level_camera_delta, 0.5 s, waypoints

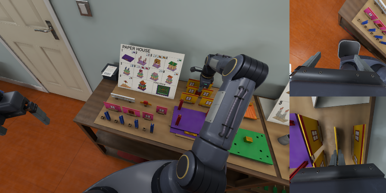R 364 642 578, 0 100 0, 28 0 96, 2. L -367 364 181, 0 100 0, 96 0 29, 110. Base. Camera 726, 0 78 63, 100 0 0

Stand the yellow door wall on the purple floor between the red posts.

R498437494500500500498 L500500500500500500500 B500500500
